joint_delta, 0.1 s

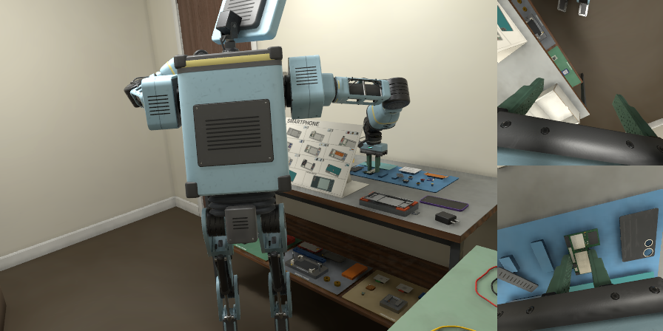R joints 66 80 -86 87 -95 58 -125, 358 -565 24, 1 0 -100, 73 69 1, 28. L joints 101 37 -66 111 -81 112 -104, 400 163 364, 0 0 -100, 0 100 0, 110. Torso joints 500. Base. Camera -1405 -126 613, 96 7 -29, 4 -100 -9

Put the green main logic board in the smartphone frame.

R502503502504500504501497
